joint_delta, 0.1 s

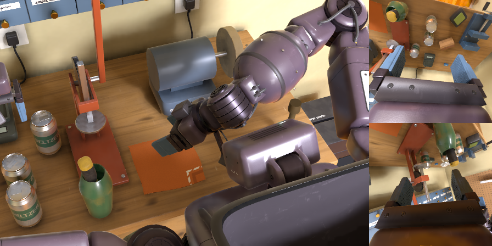R joints 117 44 -72 136 -116 66 -97, 432 100 265, 39 58 -71, -75 65 11, 78. L joints 129 109 -80 111 119 -112 35, 468 429 404, 0 0 -100, 0 100 0, 94. Torso joints 183. Camera -223 325 1099, 61 -24 -75, -34 -94 2

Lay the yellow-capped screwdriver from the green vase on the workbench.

R471451477480378470483496 L500500500500500500501500
